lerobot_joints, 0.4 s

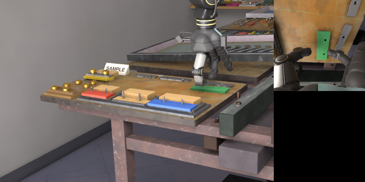R joints 6 49 14 86 -11 45 -35, 830 50 34, 3 4 -100, 70 71 5, 47, tips 0 -36 158, 30 123 159, 0 34 161, -30 124 157. Torso joints 589. Base. Camera 296 -1281 431, 21 94 -28, 97 -24 -6
{"j1.pos": 6.0, "j2.pos": 49.1, "j3.pos": 13.5, "j4.pos": 85.5, "j5.pos": -11.1, "j6.pos": 45.1, "j7.pos": -34.6, "grip.pos": 31, "thumb_x.pos": 0.0, "thumb_y.pos": -36.2, "thumb_z.pos": 158.0, "index_x.pos": 30.3, "index_y.pos": 122.6, "index_z.pos": 158.9, "middle_x.pos": 0.0, "middle_y.pos": 33.9, "middle_z.pos": 160.7, "ring_x.pos": -30.3, "ring_y.pos": 124.4, "ring_z.pos": 157.0, "t1.pos": 588.6, "forward.pos": 0.0, "left.pos": 0.0, "turn_left.pos": 0.0}

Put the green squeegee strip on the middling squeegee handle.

{"j1.pos": 5.0, "j2.pos": 50.8, "j3.pos": 13.4, "j4.pos": 83.5, "j5.pos": -11.2, "j6.pos": 45.0, "j7.pos": -34.1, "grip.pos": 31, "thumb_x.pos": 0.0, "thumb_y.pos": -36.1, "thumb_z.pos": 158.1, "index_x.pos": 30.3, "index_y.pos": 126.1, "index_z.pos": 155.5, "middle_x.pos": 0.0, "middle_y.pos": 33.5, "middle_z.pos": 160.5, "ring_x.pos": -30.3, "ring_y.pos": 124.7, "ring_z.pos": 156.8, "t1.pos": 588.6, "forward.pos": 0.1, "left.pos": 0.0, "turn_left.pos": 0.0}
